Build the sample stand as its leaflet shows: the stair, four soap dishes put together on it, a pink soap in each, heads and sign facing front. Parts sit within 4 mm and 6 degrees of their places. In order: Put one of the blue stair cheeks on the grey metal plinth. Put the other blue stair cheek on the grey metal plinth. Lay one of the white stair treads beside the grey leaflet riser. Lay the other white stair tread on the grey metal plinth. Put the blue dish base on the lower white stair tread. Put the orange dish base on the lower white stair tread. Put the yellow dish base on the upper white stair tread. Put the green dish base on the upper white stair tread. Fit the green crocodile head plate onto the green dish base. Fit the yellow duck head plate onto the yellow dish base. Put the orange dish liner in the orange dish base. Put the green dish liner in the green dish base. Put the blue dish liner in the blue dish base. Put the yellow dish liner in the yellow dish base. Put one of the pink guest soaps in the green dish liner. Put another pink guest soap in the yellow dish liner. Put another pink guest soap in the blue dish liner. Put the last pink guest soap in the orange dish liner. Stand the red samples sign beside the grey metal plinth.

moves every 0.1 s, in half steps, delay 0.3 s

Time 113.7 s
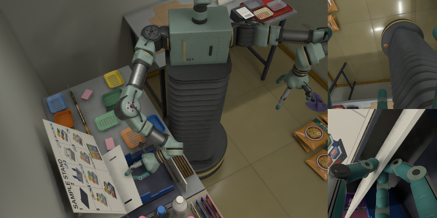C555 R447819387412533465530594514002t500486646i506503646m495503646e451755435 L623758449500600501432501426142t500582647i571459647m429459647e671722495

R518508514
R523502517500500500500
R524500519
R526500521e516504498
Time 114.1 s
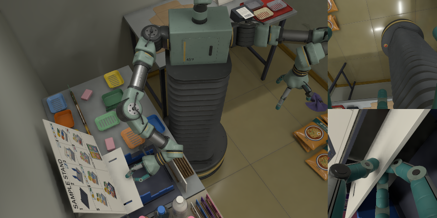C555 R449823387412532464529595514002t500486646i506504646m495503646e453759436 L624758449500600500432501426142t500582647i571459647m429459647e671722495

R524498519499498498500
R523498523498492497500
R520498523495486496500
R516498521496486498500
